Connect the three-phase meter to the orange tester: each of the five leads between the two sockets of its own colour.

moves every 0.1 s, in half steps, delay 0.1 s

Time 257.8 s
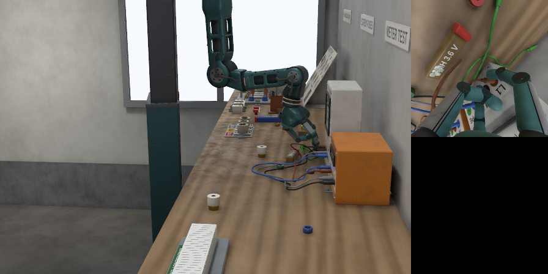C514 R589616688550587493586450488036t500529606i521512648m479512649e516558720

Ri498499502m505497503
Rm506496502
Rm504498502
Rm499500500
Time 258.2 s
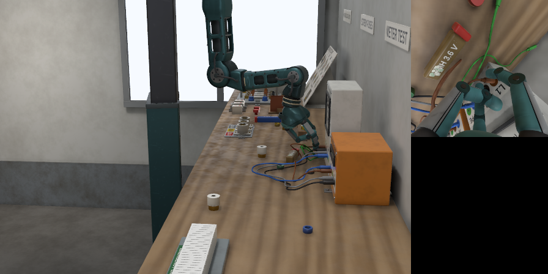C514 R589616688550587493586450488031t500529606i519511652m483510653e516558720

Rm497502499
R500498500
R497484503498500495500
R494470509494500487500
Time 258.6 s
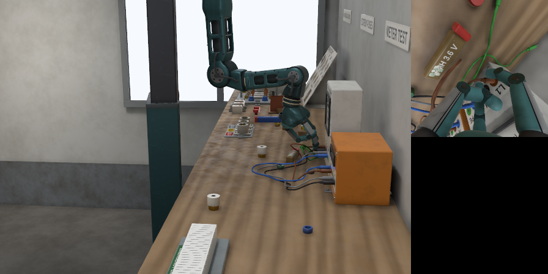C514 R589616688550587493586450488031t500529606i519511652m483510652e516558720

R496464520491498479500
R502462533489494474500
R515470553493488480500
R531482573498484488500
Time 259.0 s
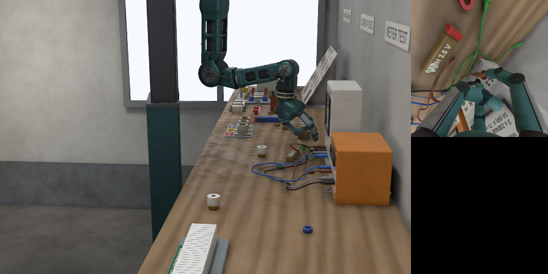C514 R589608692561578489578438493032t500529606i519511652m482511652e507558724

R549498578503484497500
R561510569505484504500
R575510549503484508500
R587504530501484507500
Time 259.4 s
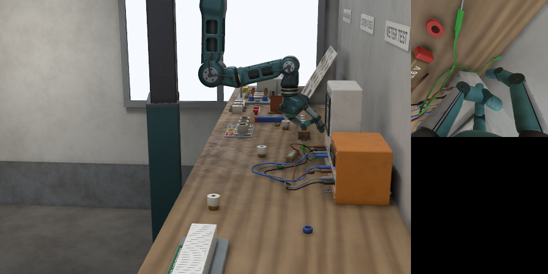C514 R598607708565576497576435502032t500529606i519511652m482511652e510558722

R594502514501482509500
R594506503501484513500
R588516496501486518500
R578522493503486520500
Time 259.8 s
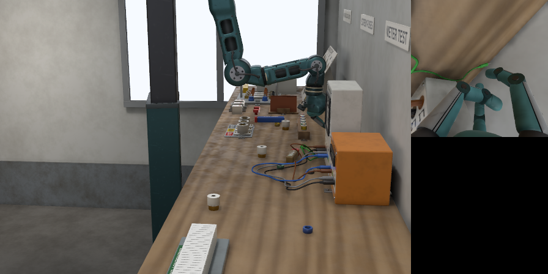C514 R618608713559581505580441511032t500529606i519511652m482511652e533556719

R561522492500488515500
R544520492500492506500
R524516494501494503500
R512508496
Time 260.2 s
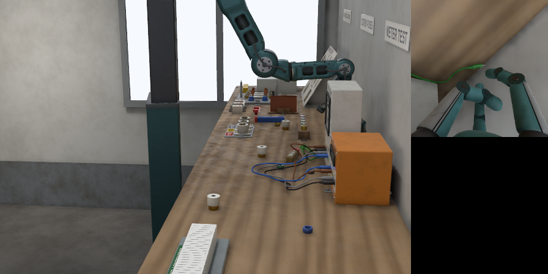C514 R632614711549586510585450518032t500529606i519511652m482511652e553549716

hold
hold
hold
hold
